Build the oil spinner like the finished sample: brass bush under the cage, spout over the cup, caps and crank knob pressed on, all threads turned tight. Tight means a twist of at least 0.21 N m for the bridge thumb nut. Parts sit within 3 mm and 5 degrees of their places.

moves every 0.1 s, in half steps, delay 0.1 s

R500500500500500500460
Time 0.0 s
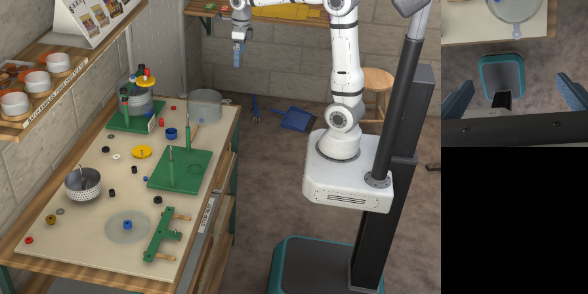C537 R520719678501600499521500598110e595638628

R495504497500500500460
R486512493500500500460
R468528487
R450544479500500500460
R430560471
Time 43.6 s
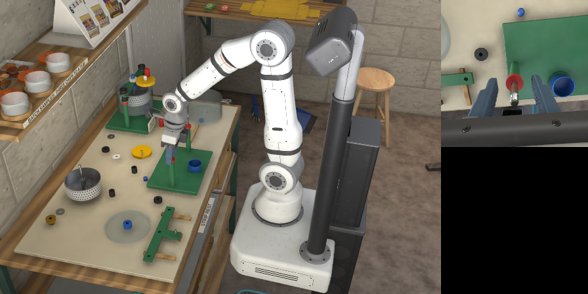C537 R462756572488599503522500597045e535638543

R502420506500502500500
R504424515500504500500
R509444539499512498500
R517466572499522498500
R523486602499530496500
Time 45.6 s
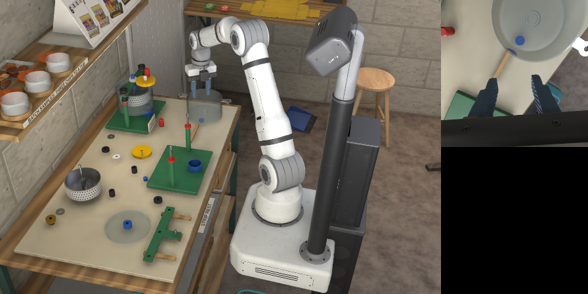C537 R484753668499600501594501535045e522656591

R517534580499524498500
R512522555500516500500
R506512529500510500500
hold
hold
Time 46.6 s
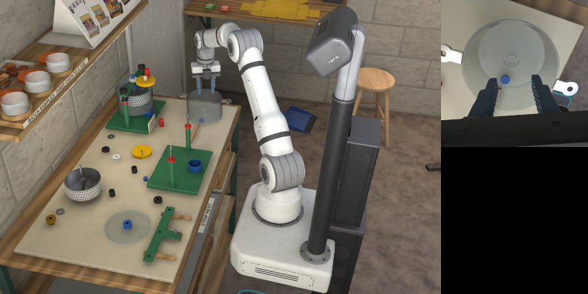C537 R487763687500600500599500516045e520670606

R496570501
R498570501
R500566500
R500562500
R500548500
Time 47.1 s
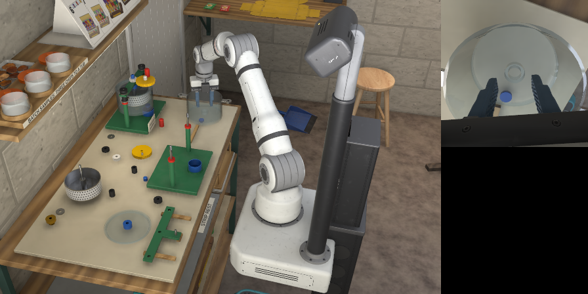C537 R486779687500600500599500517045e517677611

R500532500
R500514500
hold
hold
hold
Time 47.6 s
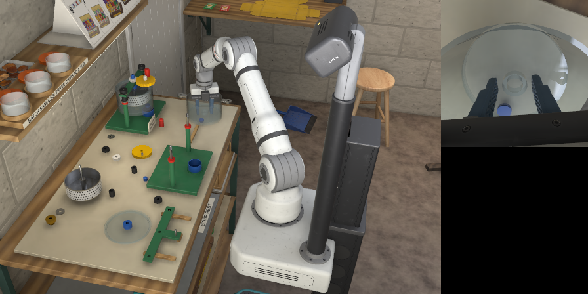C537 R486786687500600500599500517045e517680613

hold
R500500500500500500479
hold
hold
hold
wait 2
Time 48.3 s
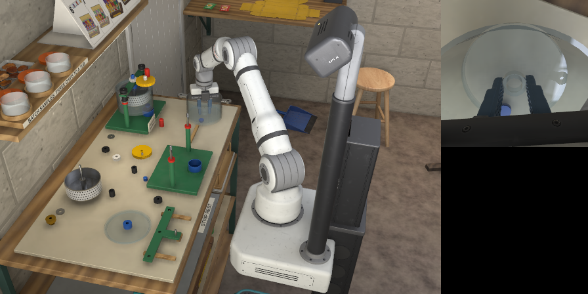C537 R486786687500600500599500517030e517680613

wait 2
R500500500500500500490
hold
R500496500
R500486500
R502470499
R501442498
R500416494500498500500
R495400474500488500500
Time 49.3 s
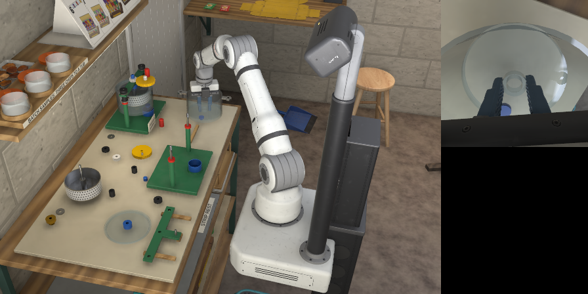C537 R486781687500600500599500517029e517677612

R489400449500476500500
R485408421500462500500
R482414403500452500500
R480418395500448500500
R480420393499448498500
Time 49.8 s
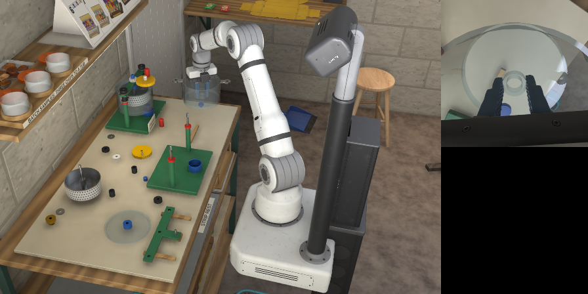C537 R483758673500600501592500540029e520661596

R480420393499448498500
R480422393498448501500
R478432388498446501500
R476446382499444498500
R475466376499440498500
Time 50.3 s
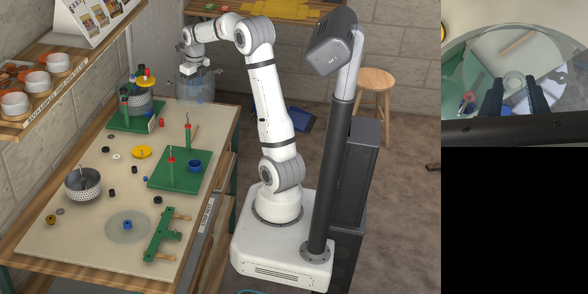C537 R478739646500600501564500577029e525646572

R475480372498436499500
R475490370498434501500
R474496372500434500500
R476502380500440500500
R480512393498446499500
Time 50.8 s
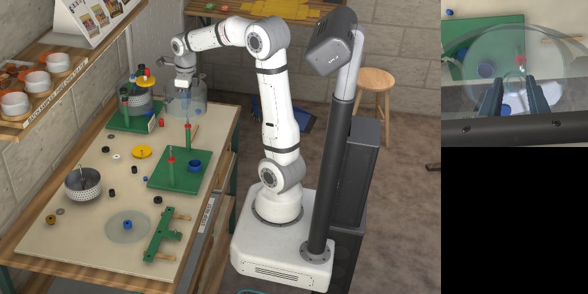C537 R472734614500600501514499599029e533639552

R484532421498460501500
R487554449498474501500
R493574477
R496580493
R498566501500500500500
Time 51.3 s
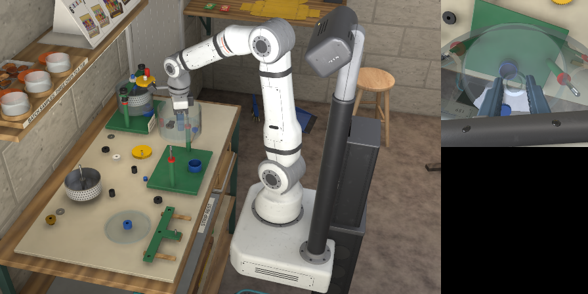C537 R468744596500600500484500599029e533638548

R500542500
R502518499
R502504499
hold
hold
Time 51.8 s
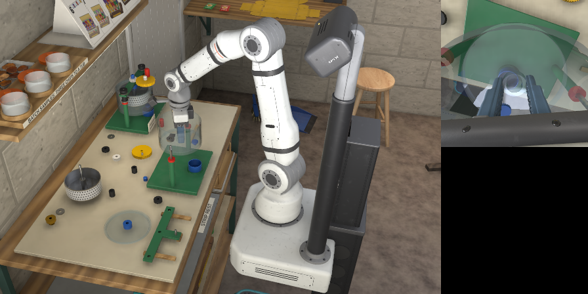C537 R468754596500600500483500599029e529640551

hold
R500510500
R498522501501500502500
R499530502
R499528502
R500522500
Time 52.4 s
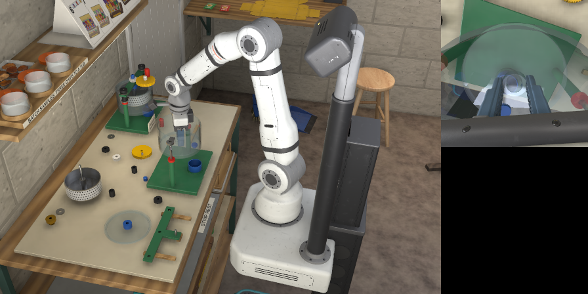C537 R468758597499600500484500599029e527640553

R500516500
hold
R500502500
hold
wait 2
R500506500
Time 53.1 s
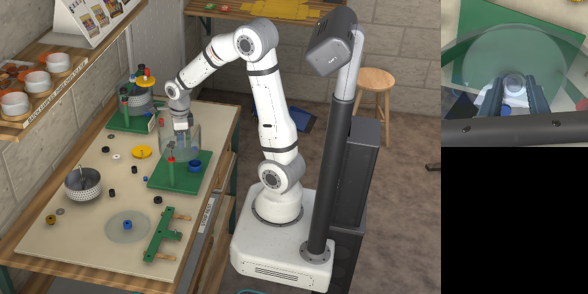C537 R468762597499600500484500599029e524641555

R500514500
R500518500
R502516499
hold
hold
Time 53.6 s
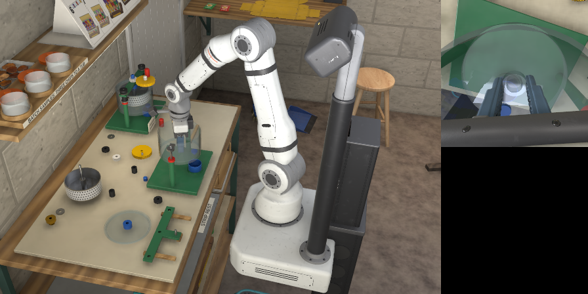C537 R468765596499600499484500599029e523642556

hold
hold
R500498500
R500500500
R500506500
R500514500
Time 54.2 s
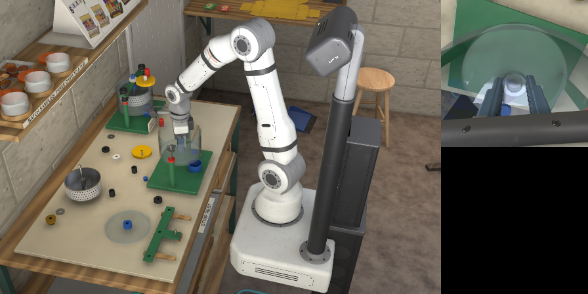C537 R468765597499600500484500599029e522642556

R500524500
R500530500
R500528500
R500520500
R500512500
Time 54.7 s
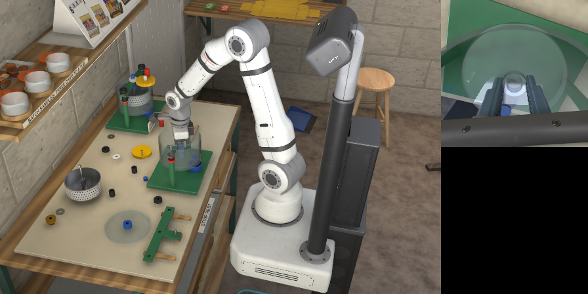C537 R468772597499600500484500599029e519644559

R500506500
hold
hold
R500500500500500500515
hold
hold
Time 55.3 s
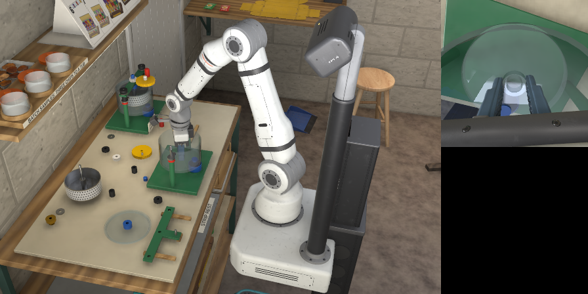C537 R468773597499600500484500599029e517644560

hold
hold
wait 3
R500496500
R500486500
R500472500
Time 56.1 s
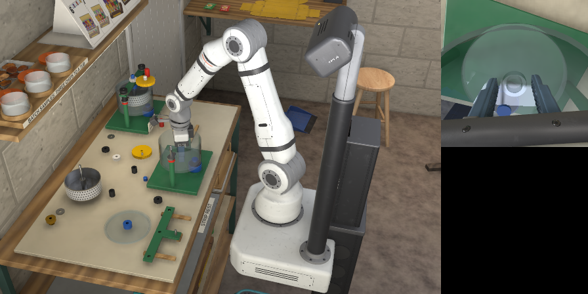C537 R468773597499600500484500599044e518644560

R502446499
R502424499
R499414498
R494420495
R477440484500502500500
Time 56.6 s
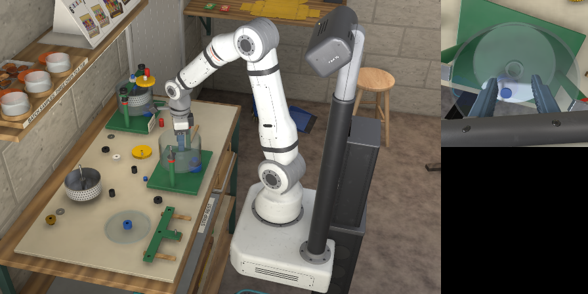C537 R468759596499600500484500599044e526641554

R458464470500504500500
R435486456498508501500
R420498448498510501500
R408508439500510500500
R399516431500510500500
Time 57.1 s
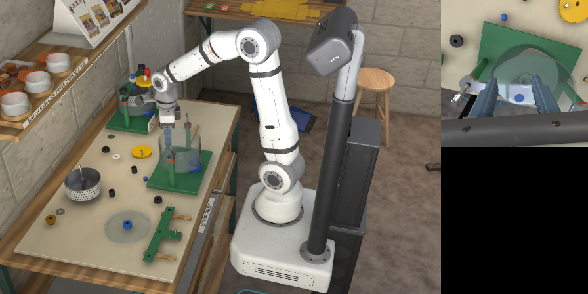C537 R456750588499600500488500599044e524640550

R393524427498512501500
R393530427498512501500
R394532429499512502500
R394534429501512502500
R394534429499512502500
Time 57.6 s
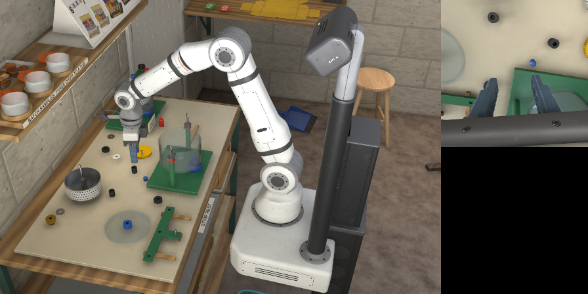C537 R430756571500600500498500600044e506647549

R394534429498512501500
R395534431498512501500
R395534430500512500500
R395534430501512502500
R394534429499512502500
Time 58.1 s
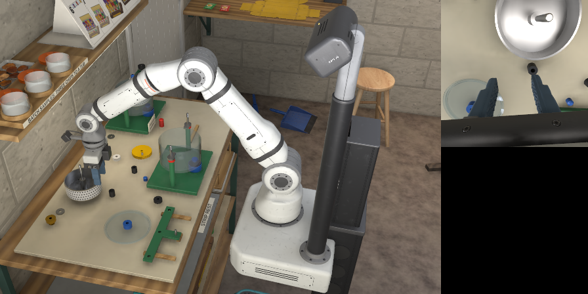C537 R404765553500600500509500600044e484660544

R397534430499512502500
R397532432498512501500
R407530437500512500500
R420526448501510502500
R444518464499506502500
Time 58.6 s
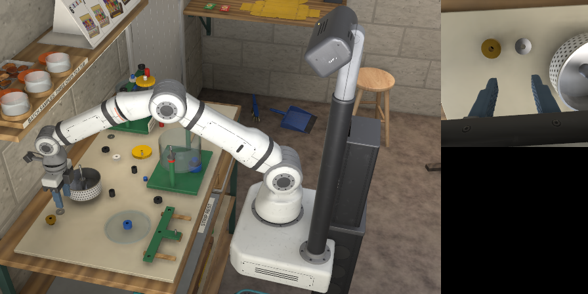C537 R378773535501600500519500598044e465681536

R465510479
R485504490
hold
hold
R501498502500502500500
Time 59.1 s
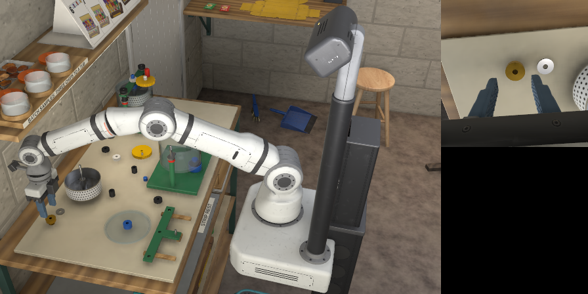C537 R370776529500600500522500598044e459691533

hold
hold
hold
R500510500500504500500
R500522500500508500500
R500540500500510500500
